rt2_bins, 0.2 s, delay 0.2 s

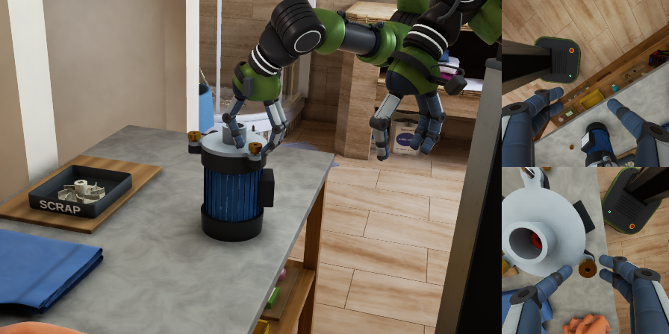R 411 -241 217, 0 -1 -100, -58 82 -1, 38, tips 0 -28 145, 12 28 146, -12 27 147. L 305 26 284, 0 0 -100, 100 2 0, 63, tips 0 41 145, 12 -39 146, -12 -40 146. Base. Camera 951 617 588, -49 -78 -38, -86 52 4

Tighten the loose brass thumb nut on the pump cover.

0 122 134 131 128 128 128 174 128 128 128 128 128 128 128 128 128 128 128 128 128 128 128 125 128 128 128 128 128 128 128 128 128 128 128 128
